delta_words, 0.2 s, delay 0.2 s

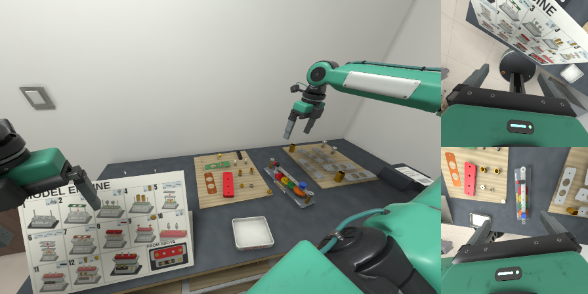R 300 264 510, -8 100 3, 88 6 48, 110. L -294 246 149, 0 100 0, 85 0 53, 110. Base. Head -32 33. Camera 563, 0 54 84, 100 0 0

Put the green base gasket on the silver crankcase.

R left 6 down 9 away 16 tipaway 3 cw 5 tipleft 8 L right 0 tipaway 0
